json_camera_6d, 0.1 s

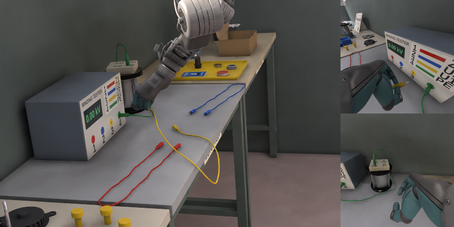R 61 -201 2139, -18 98 -10, -83 -10 55, 12, tips 17 28 106, 17 66 108, 7 43 74, -10 40 66. L -93 -17 1840, -23 72 66, 63 -41 66, 1, tips 17 -34 106, 18 -56 108, 6 -45 63, -10 -43 55. Base. Camera 1422, -9 -95 -31
{"right": {"position": [0.061, -0.201, 2.139], "rotation": [-0.532, -0.183, -0.827, -0.827, -0.096, 0.553], "gripper": 0.012, "thumb": [0.017, 0.028, 0.106], "index": [0.017, 0.066, 0.108], "middle": [0.007, 0.043, 0.074], "ring": [-0.010, 0.040, 0.066]}, "left": {"position": [-0.093, -0.017, 1.840], "rotation": [-0.740, -0.568, 0.360, 0.632, -0.405, 0.660], "gripper": 0.001, "thumb": [0.017, -0.034, 0.106], "index": [0.018, -0.056, 0.108], "middle": [0.006, -0.045, 0.063], "ring": [-0.010, -0.043, 0.055]}, "base": [0.000, 0.000, 0.000]}

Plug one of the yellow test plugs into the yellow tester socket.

{"right": {"position": [0.061, -0.201, 2.139], "rotation": [-0.532, -0.183, -0.827, -0.827, -0.096, 0.553], "gripper": 0.012, "thumb": [0.017, 0.027, 0.106], "index": [0.017, 0.066, 0.108], "middle": [0.007, 0.044, 0.073], "ring": [-0.010, 0.040, 0.066]}, "left": {"position": [-0.109, -0.005, 1.840], "rotation": [-0.835, -0.500, 0.229, 0.478, -0.454, 0.752], "gripper": 0.001, "thumb": [0.019, -0.044, 0.101], "index": [0.020, -0.047, 0.103], "middle": [0.006, -0.044, 0.063], "ring": [-0.010, -0.043, 0.056]}, "base": [0.000, 0.000, 0.000]}
